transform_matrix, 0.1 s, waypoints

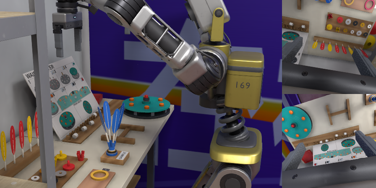R 381 -131 431, 0 0 -100, 0 100 0, 110. L 481 208 393, 0 0 -100, 0 100 0, 110. Base. Camera -91 1233 582, 29 -92 -28, -95 -31 1
right matrix: -1.000 -0.001 0.000 0.381 -0.001 1.000 -0.002 -0.131 0.000 -0.002 -1.000 0.431; gripper: 0.110
left matrix: -1.000 -0.001 0.000 0.481 -0.001 1.000 -0.003 0.208 0.000 -0.003 -1.000 0.393; gripper: 0.110
base: 0.000 0.000 0.000

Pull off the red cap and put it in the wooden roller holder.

right matrix: -1.000 0.000 0.000 0.381 0.000 1.000 0.000 -0.133 0.000 0.000 -1.000 0.431
left matrix: -1.000 -0.001 0.000 0.481 -0.001 1.000 -0.001 0.206 0.000 -0.001 -1.000 0.393
base: 0.000 0.000 -0.118
